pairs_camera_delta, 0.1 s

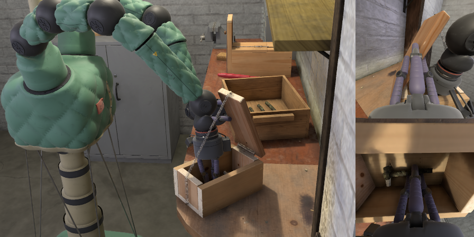R 102 191 1267, 13 95 27, -42 30 -86, 18. L 161 -13 1259, 40 7 -92, -84 -38 -39, 30. Camera 762, -5 -90 -44

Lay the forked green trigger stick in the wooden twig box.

R: position x=+6 y=-6 z=-5 rotation rx=-3.3 ry=+2.8 rz=-2.2 grip=-18 | L: position x=+1 y=+0 z=+0 rotation rx=-0.4 ry=-0.3 rz=+0.3 grip=-30
